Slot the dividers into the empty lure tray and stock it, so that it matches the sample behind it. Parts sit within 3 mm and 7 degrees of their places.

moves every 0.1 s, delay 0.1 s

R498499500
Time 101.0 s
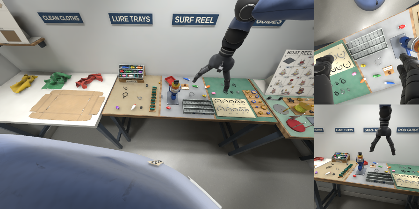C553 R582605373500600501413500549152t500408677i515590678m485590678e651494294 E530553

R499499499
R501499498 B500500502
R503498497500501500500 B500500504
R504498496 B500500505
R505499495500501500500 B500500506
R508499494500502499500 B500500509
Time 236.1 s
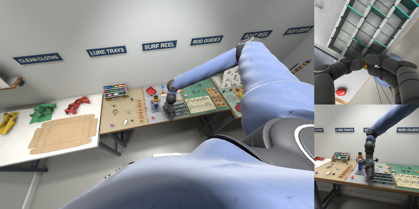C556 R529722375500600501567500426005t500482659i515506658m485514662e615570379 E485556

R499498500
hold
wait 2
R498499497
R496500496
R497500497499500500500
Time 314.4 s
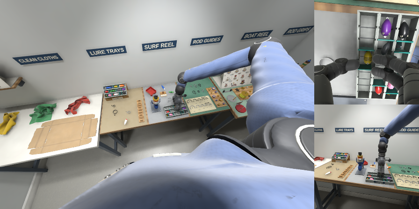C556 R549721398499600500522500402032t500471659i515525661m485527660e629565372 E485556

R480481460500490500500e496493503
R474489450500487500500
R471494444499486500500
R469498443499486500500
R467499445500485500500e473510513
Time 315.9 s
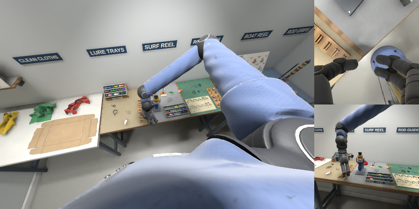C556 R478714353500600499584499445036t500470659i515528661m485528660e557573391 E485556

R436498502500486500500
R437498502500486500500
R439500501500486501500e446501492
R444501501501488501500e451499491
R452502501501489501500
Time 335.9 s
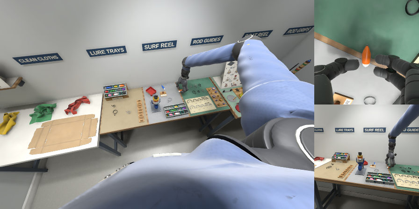C556 R569726454500600500556500417028t500474658i515525660m485525660e611570380 E485556

R499508499i500495500m500495500
R499503498t500502500i500495500m500495500
Rt500503500i500495500m500495500
Rt500503500i500495500m500495500
Rt500504500i500495500m500495500
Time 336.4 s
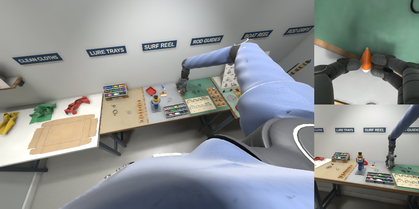C556 R569729454500600499555500417018t500478659i515518660m485518660e610572380 E485556

Rt500504500i500495500m500495500
Rt500499500i500499500m500499500
Rt500502498i500497498m500498498
Rt500503498m500497498
Rt500505498i500496498m500496498
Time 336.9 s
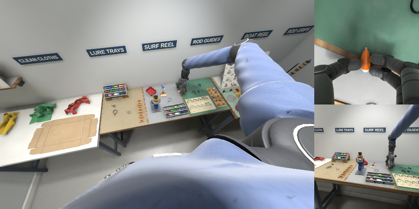C556 R569729454500600499555500417015t500478659i515516660m485516660e610572380 E485556

R499497499
R500495499t500506497i500495498
R500493499m500495498
R499491499t500507497i500494498
R499485498
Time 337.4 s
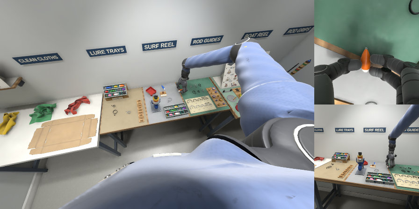C556 R569727454500600500555500417015t500478659i515516660m485516660e611571380 E485556

R499479496t500508496i500493497m500494498
R499476489500502499500
R498475478500505499500
R497480461500508500500
R496487449500510500500e532493483
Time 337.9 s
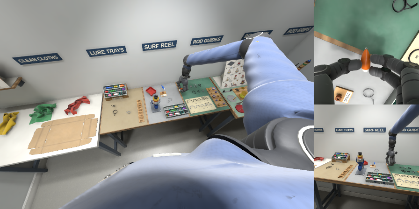C556 R569716444500600500549500413015t500478659i515516661m485516661e622564376 E485556

R495493442500512501500e530496483
R494497440500512501500
R495500443500511500500
R495502447500511500500
R495503455500509500500
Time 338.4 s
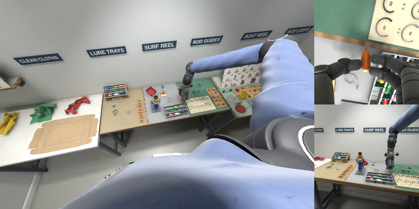C556 R566715414500600502529502404015t500478659i515516661m485516661e638564366 E485556

R496506464499507500500
R498509476499505501500e504507496
R499511486500503501500
R498508493
R499504496499500500500
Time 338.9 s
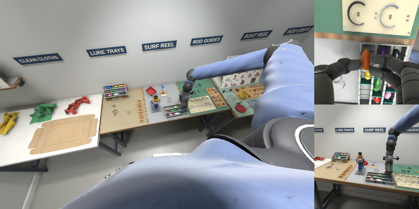C556 R565720403499600502521502402015t500478659i515516661m485516661e641566364 E485556

hold
R500499498500500500500
hold
hold
R499498499
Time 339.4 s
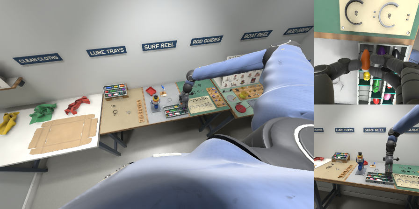C556 R565721403499600502521502402015t500478659i515516661m485516661e641567364 E485556

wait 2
R498502499499501499500
R496505499498502499500
R497507499
R499506499
R500503499
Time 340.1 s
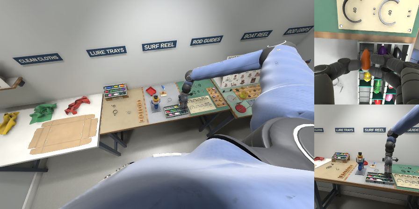C556 R564724402500600500520500402015t500478659i515516661m485516661e638569365 E485556

hold
R499499499
hold
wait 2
R499499498t500504498i500496499m500497499
R500500498t500501500i500499500m500499500
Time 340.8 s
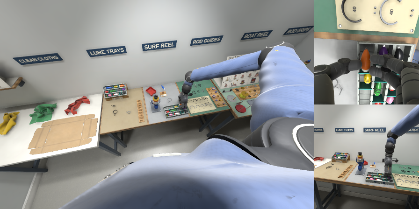C556 R564724403500600500520500402015t500478659i515516661m485516661e638569365 E485556

Rt500498500i500502500m500502500
Rt500497500i500503500m500503500
R499498499t500495500i500505500m500505500
R498496500t500492500i500510500m500510500
R497486502500501500500t500495499i500509499m500509499
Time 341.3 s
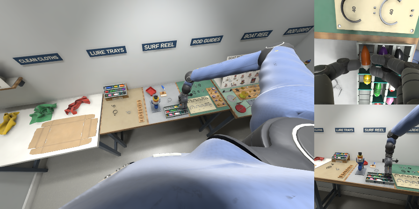C556 R564725403500600500520500402022t500475659i515519661m485519661e638569365 E485556

R495476506500503500500
R486475520501511500500e491492508
R475481535501521500500t500501500i500501500m500501500e478498516
R467489546500527500500e466505522
R464494552501530500500e460512523
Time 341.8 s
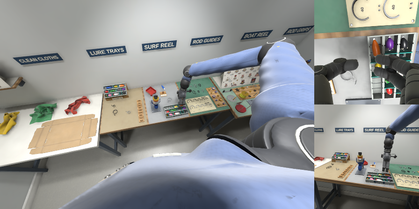C556 R556715414499600501497501400033t500471658i515527660m485527660e630567371 E485556

R464498552501530500500e459514521
R463498551501530501500e457514520
R464498551502530501500e454516519
R464498551502530501500e452518517
R464499549502529501500e449519516
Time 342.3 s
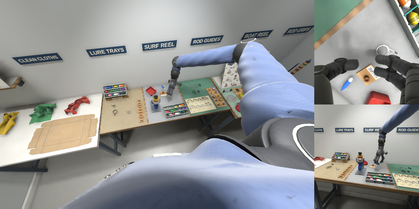C556 R537715443498600502443500418033t500472659i515527660m485527660e606574381 E485556

R467501546502526501500e447518515
R472503540502523501500e451519511
R478505531502519501500e457519508
R486509519501513500500
R492511511501508500500
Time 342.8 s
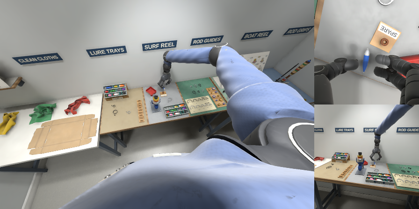C556 R522717465497600503414499450033t500472659i515527660m485527660e583582386 E485556

R497509504
R498503501
hold
R500499499501500500500
hold
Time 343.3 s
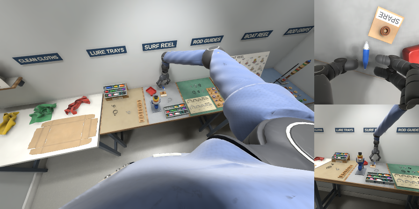C556 R520721468497600504411499454033t500472659i515527660m485527660e580585386 E485556

hold
R500508499t500504500i500496500m500496500
R500518499t500505500i500495500m500495500
R500520498i500495500m500495500
R500514498t500503500i500495500m500495500
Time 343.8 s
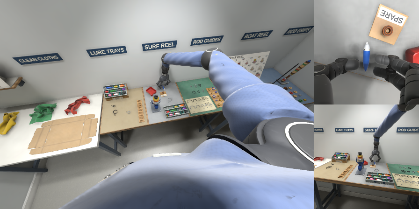C556 R521726468497600504411500454026t500475659i515524660m485524660e577589385 E485556

R499507498t500502500i500495500m500495500
R499503498t500502500i500495500m500495500
Rt500503500i500495500m500495500
Rt500504500i500495500m500495500
Rt500504500i500495500m500495500
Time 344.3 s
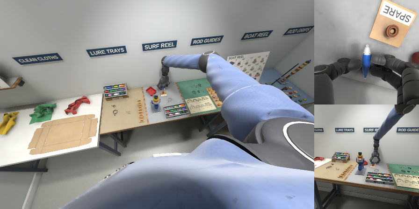C556 R521730468497600504411500454015t500479659i515517660m485517660e577591385 E485556

Rt500504500i500495500m500495500
Rt500500499i500499499m500499499
Rt500502498i500498498m500498498
hold
Rt500504498i500497499m500497499
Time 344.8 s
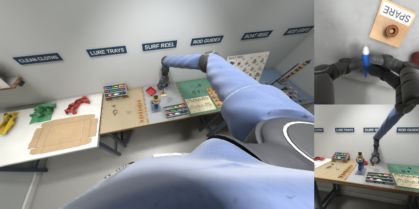C556 R521730468497600505411500454011t500480658i515514660m485514660e577591385 E485556

R500497498
R500495499t500505498i500496499m500496499
R500493499
R499491499t500506497m500495498
R499486498i500495498
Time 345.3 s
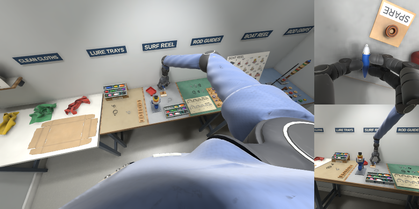C556 R521728468497600505411500454010t500481659i515514660m485514660e578589385 E485556

R500480498500501500500
R505476496499510500500t500507496i500494497m500494497
R510476492499520500500
R516483487498527500500e518499497
R520493484497532500500e517505495
